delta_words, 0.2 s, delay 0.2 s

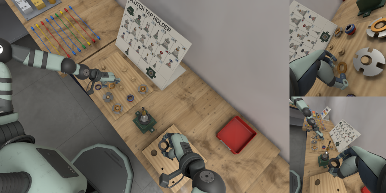R 49 578 61, -44 90 4, 9 0 100, 17, tips 13 19 104, 13 59 105, 5 38 53, -8 37 47. L -203 831 409, 0 100 -1, -94 0 -33, 29, tips 13 -11 90, 13 -68 91, 6 -37 62, -8 -34 55. Base. Camera 847, -3 93 38, 100 3 0

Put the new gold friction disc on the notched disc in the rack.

R right 0 close 15t502520494i503480494m500500500r500500500 L left 1 down 11 near 1 tipaway 0 close 3t501497500i500503500m500500500r500500500 B500500500
